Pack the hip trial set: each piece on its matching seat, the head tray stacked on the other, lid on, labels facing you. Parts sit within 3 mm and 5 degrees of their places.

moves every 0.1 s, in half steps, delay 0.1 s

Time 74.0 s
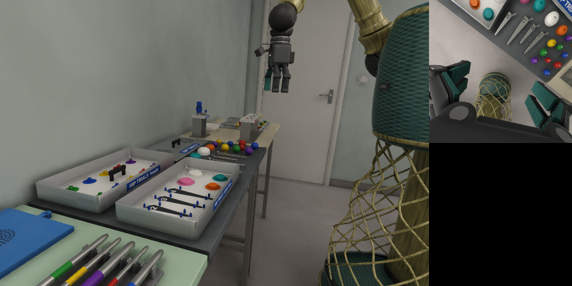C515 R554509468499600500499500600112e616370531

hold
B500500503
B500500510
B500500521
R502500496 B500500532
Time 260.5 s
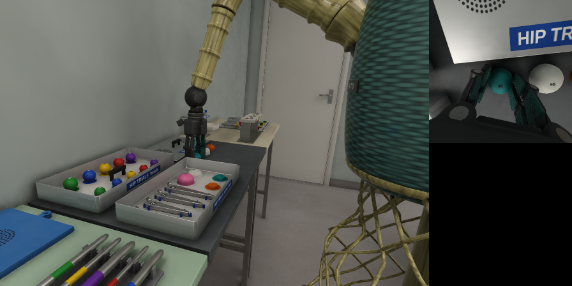C515 R484576492500600500566500575046e527406501

R501498498500500500497
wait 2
R500500500
R500498500e503500504
R500486500e509492504
R500470500e520480505
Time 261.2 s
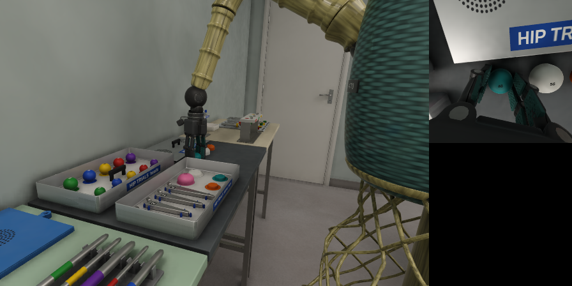C515 R484575492500600500566500575046e527405501

R501446498e534462508
R504430493500504500500e544450506
R510426474500516500500e537440483
R523438453501528498500e523440453
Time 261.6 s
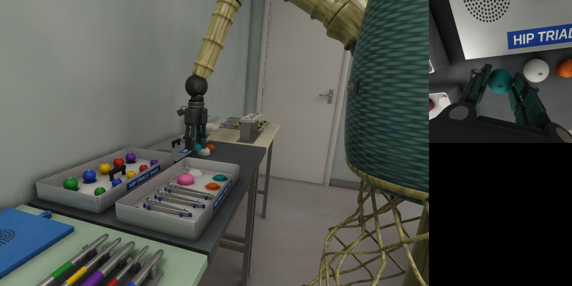C515 R485564491500600500568500573046e533398502

R528458438501534498500e505448431
R531478431500538500500e494462421
R535490433500538500500e487472418
R534496434501538498500e486478420
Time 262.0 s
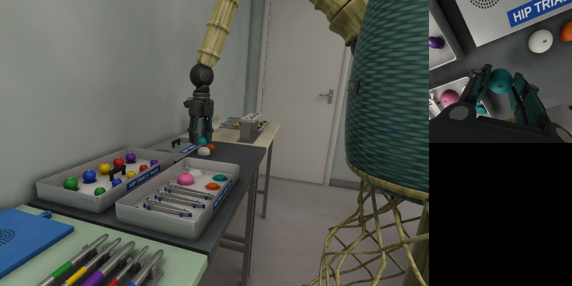C515 R492556476500600500587500550046e535386484

R535498433501538498500e485482421
R534500430500538500500
R532500429500536500500
R534500430500536500500
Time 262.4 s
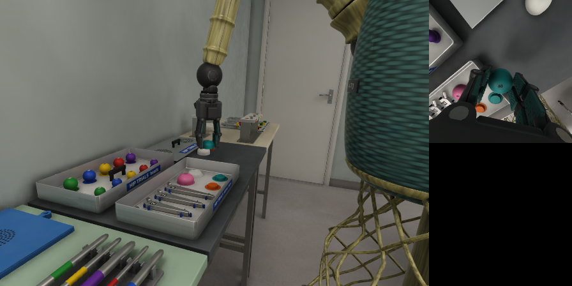C515 R498556463500600501596500527046e532383470

R533502432498538499500
R532506433498536499500
R531512437500532500500
R527514444500526500500
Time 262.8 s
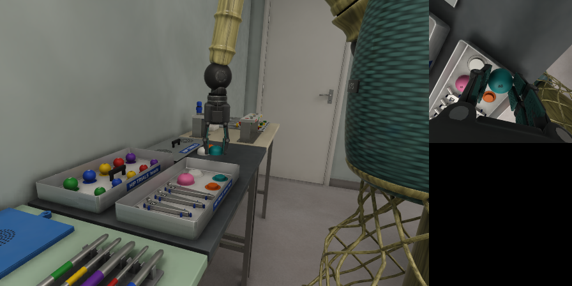C515 R506557447500600501600500498046e529381449

R521520457500516500500
R513522473498508499500
R506518487
R501510498
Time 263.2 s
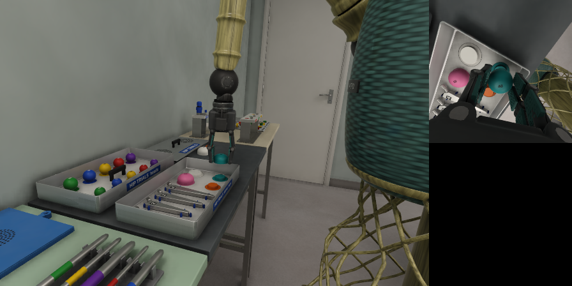C515 R509561440500600500599500489046e526385442

hold
hold
R500500500
hold
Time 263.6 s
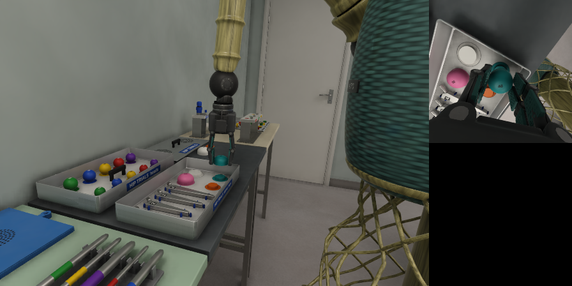C515 R509562441500600500599500489046e526385443

hold
hold
R500512500
R500526500
R500542500
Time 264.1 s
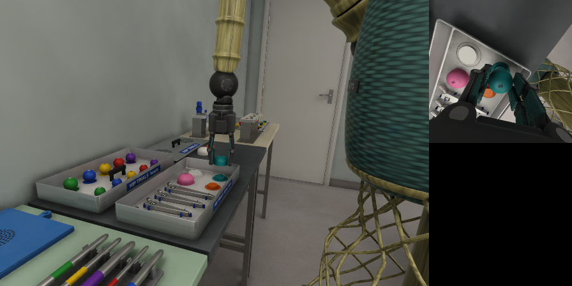C515 R509564441501600500599499489046e523388442

R498550499
R500544500
R500530500
R500518500
